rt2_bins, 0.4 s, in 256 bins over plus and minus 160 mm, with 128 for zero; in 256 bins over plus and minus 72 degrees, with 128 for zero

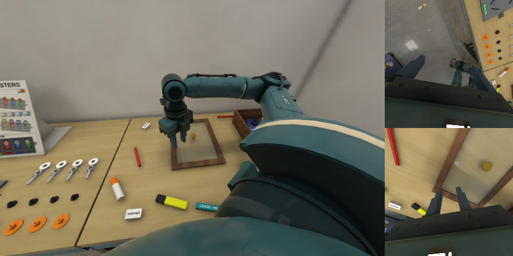R 363 -263 91, 0 -1 -100, 7 -100 1, 35. L 425 445 287, 0 0 -100, 22 -98 0, 110. Base. Head -45 39. Camera 90 -60 436, 55 -55 -64, -71 -71 0

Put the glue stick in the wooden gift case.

0 148 216 118 128 128 119 174 128 128 128 128 128 128 0 128 128 128 128 128
